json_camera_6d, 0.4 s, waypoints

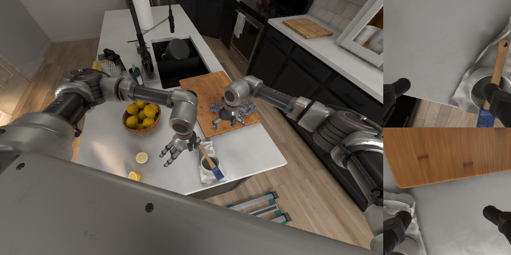R 172 -9 739, 0 56 83, 97 -20 14, 80, tips 0 -50 145, 23 103 129, 0 48 147, -23 102 129. L -26 103 616, 0 56 83, 89 -38 26, 81, tips 0 50 145, 23 -102 129, 0 -49 147, -23 -100 131. Base. Head 15 56. Camera 722, 0 -56 -83
{"right": {"position": [0.172, -0.009, 0.739], "rotation": [-0.239, -0.805, 0.542, 0.971, -0.197, 0.135], "gripper": 0.080, "thumb": [0.000, -0.050, 0.145], "index": [0.023, 0.103, 0.129], "middle": [0.000, 0.048, 0.147], "ring": [-0.023, 0.102, 0.129]}, "left": {"position": [-0.026, 0.103, 0.616], "rotation": [-0.462, -0.736, 0.495, 0.887, -0.381, 0.261], "gripper": 0.081, "thumb": [0.000, 0.050, 0.145], "index": [0.023, -0.102, 0.129], "middle": [0.000, -0.049, 0.147], "ring": [-0.023, -0.100, 0.131]}, "base": [0.000, 0.000, 0.000], "head": [0.260, 0.979]}

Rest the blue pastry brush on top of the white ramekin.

{"done": true}
